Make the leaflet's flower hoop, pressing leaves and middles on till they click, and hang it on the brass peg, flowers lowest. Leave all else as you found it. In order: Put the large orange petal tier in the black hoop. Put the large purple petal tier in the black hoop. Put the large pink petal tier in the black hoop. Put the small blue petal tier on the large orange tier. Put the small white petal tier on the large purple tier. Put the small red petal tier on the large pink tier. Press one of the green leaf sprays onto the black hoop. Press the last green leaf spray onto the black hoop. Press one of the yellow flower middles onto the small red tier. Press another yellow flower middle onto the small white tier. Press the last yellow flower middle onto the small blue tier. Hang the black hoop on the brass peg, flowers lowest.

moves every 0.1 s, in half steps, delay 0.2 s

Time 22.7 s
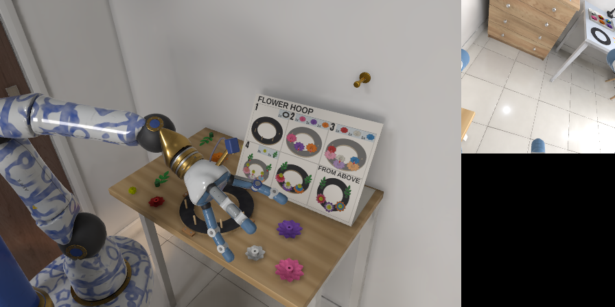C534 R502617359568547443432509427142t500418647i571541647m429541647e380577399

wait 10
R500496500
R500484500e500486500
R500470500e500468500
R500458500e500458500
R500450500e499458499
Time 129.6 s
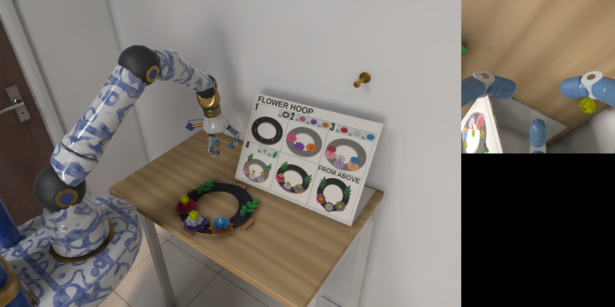C534 R483678520514599505549489586049t500468633i528516633m472516633e443576454

R571530562
R555532547504500493500
R538530531
R520516513
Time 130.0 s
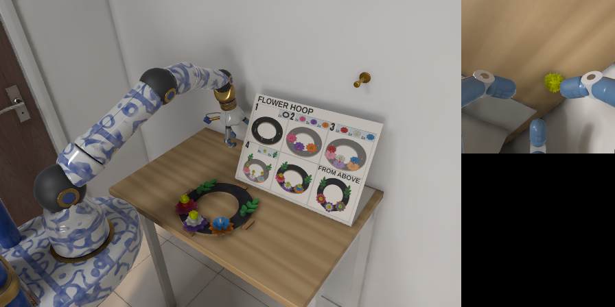C534 R499682537518598506549486586049t500468633i528516633m472516633e449600467

R510506503
hold
hold
hold
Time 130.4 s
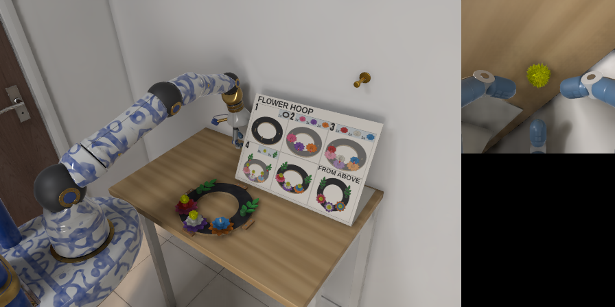C534 R503685540519598507548484586049t500468633i528516633m472516633e449605469

R500500500
R499504502t500505500i496498500m505497500
R496512503
R495522502
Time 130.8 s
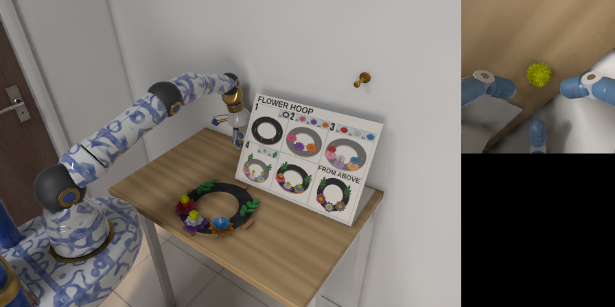C534 R503685540520598507548484586048t500468633i528516633m472516633e449604469

R495528502t500504500i495497500m505497500
R498528504t500504498i496498498m503498498
R501524503t500508496i491495495m508495495
R502520501t500501499i497499499m502499499
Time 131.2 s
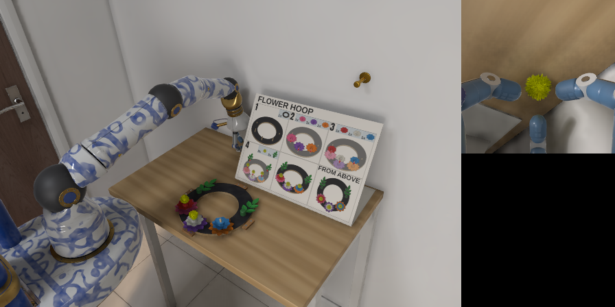C534 R502690541520598507548484586036t500474633i523513633m478513633e449606469

R502514501t500503498i494497497m506497497
R502510501t500497502i501501502m499501502
Ri503501502m497502502
Rt500498502i504502503
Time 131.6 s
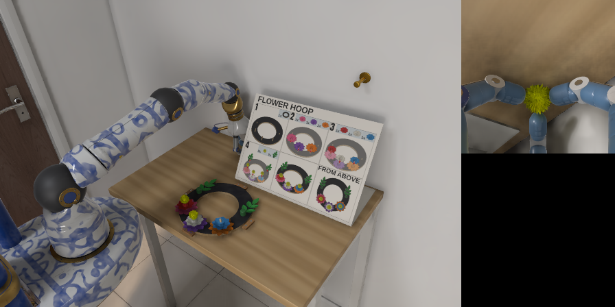C534 R503694541520598507548484586025t500478630i517510630m483510630e450610470

hold
hold
Rt500506500i496498500m504498500
hold
Ri495497500m504498500
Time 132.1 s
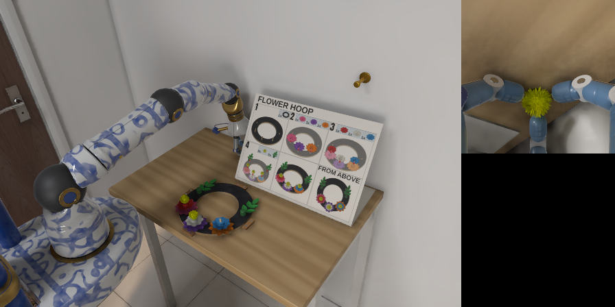C534 R503695541520598507548484586032t500476632i521512633m479512632e450610470

Rt500504500i495497500m504498500
Rt500501499i495497497m504497498
Rt500508494i486492490m513492491
Rt500515488i479488480m521488482
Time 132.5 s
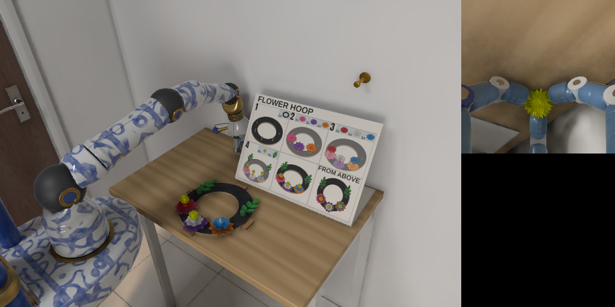C534 R503695541520598507548484586023t500481633i517510633m482510633e450610470

Rt500516488i478488480m522488481
Ri479488482m521489483
Rt500515489
Rm520488483
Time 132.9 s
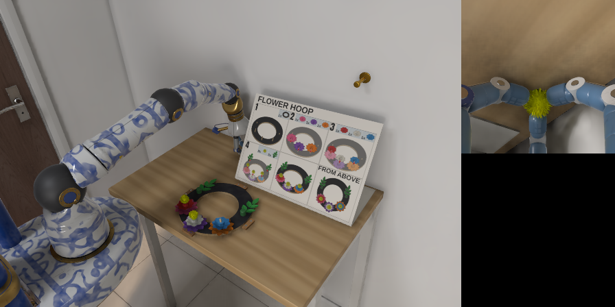C534 R503695541520598507548484586021t500482632i516509632m484509632e450610470

Rt500514490i480488483m519489484
Ri481489484
R500486500m519489485
R500464500
R492442494i481489485
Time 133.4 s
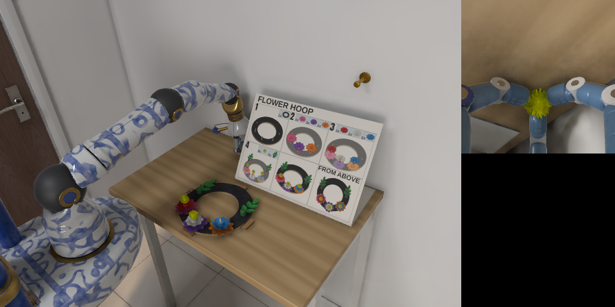C534 R503695541520598507548484586021t500482632i516509632m484509632e450610470

R479424480
R461432462
R440460442
R429484429
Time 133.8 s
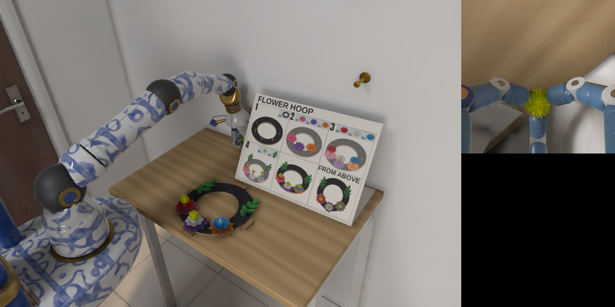C534 R501683540520598507548483586021t500482632i516509632m484509632e448600467

R426494421
R437498413498500504500t500513490i482489485m518489485e477426445
R453500404e483436442
R475500397e486446441
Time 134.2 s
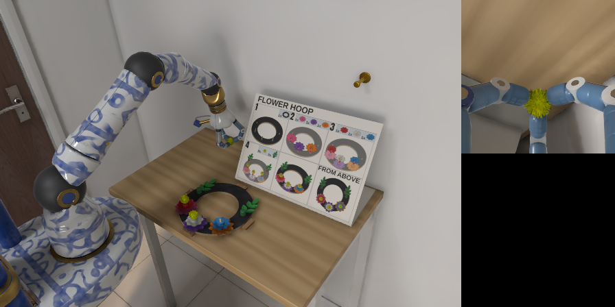C534 R485678523520598508548483586021t500482632i516509632m484509632e441574454

R492500394
R506500393
R511500393498500504500
R511500393
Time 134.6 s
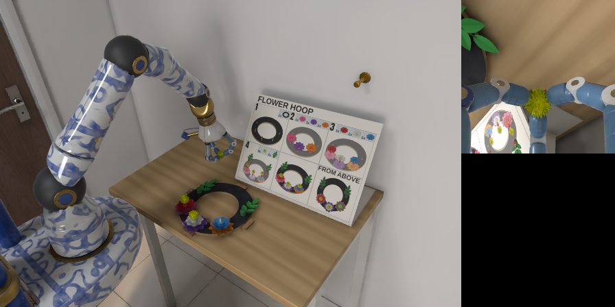C534 R480678501520598508548483586021t500482632i516509632m484509632e438563441

R511500393
R511500393
R511500393
R512498394
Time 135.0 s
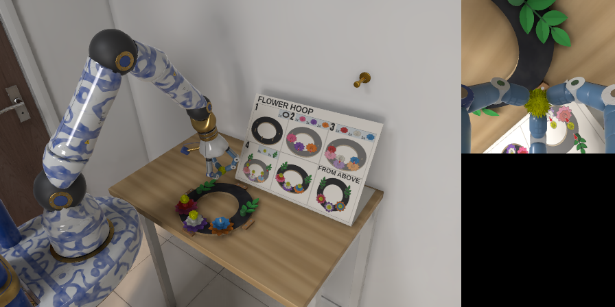C534 R483678478519598508548484586021t500482632i516509632m484509632e436558428

R511498393498500504500
R512500396
R510504399
R508508416
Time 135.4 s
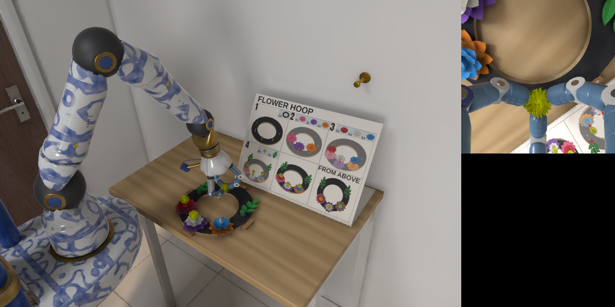C534 R485678455517598507548485586021t500482632i516509632m484509632e434554416

R507516438
R505518464
hold
R499500497
